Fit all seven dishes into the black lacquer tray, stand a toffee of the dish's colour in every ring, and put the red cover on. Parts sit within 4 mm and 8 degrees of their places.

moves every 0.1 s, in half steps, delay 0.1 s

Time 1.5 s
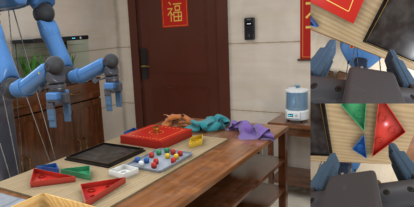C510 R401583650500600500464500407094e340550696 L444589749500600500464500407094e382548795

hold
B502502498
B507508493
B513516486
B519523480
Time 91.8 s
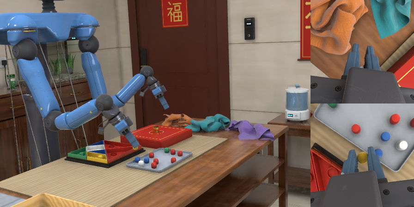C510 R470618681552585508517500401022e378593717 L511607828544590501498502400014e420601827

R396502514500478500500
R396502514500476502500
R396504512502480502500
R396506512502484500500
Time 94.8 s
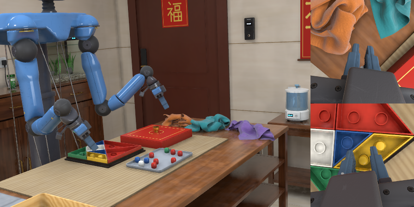C510 R427619687547586521541500409030e351601731 L511607828544590501498502400014e420601827

R582500495494532522500
R594500495494534524500
R600500496496536524500
R600502498498538524500
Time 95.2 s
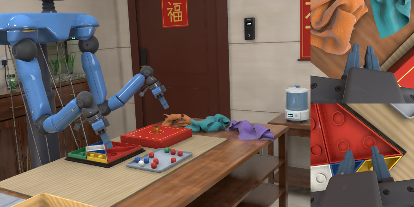C510 R446619686535593507517501402034e364599724 L511607828544590501498502400014e420601827

R596502497498540526500
R594504497500542530500
R596506499502538526500
R594508501502530520500
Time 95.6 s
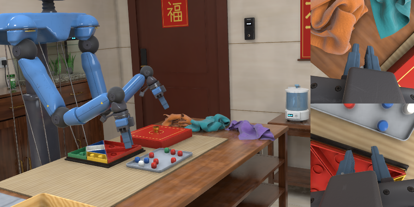C510 R468620685515599499487501401034e387589718 L511607828544590501498502400014e420601827

R586512499502526516500
R574512499504522514500
R552508501504516510500
R530504500502510506500
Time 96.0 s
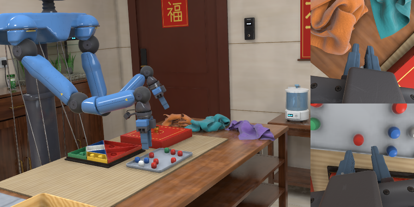C510 R486623686502600499468500405034e408573714 L511607828544590501498502400014e420601827

R512502500500506502500
hold
R498500498
hold
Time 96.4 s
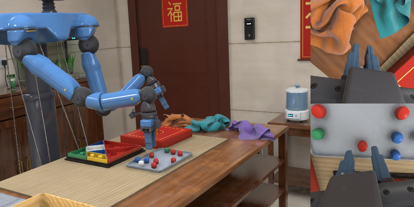C510 R488623686500600500465500406034e413567713 L511607828544590501498502400014e420601827

hold
hold
R500506500
R500514500
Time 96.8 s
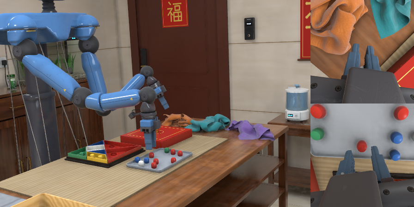C510 R488623685500600500465500406034e413567713 L511607828544590501498502400014e420601827

R500524500
R500530500
R500526500
R500518500
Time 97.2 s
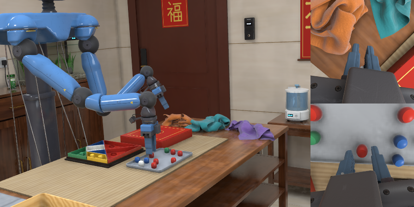C510 R488629685500600500465500406034e413567713 L511607828544590501498502400014e420601827

R500508500
hold
R500498500500500500466
hold
R500500500
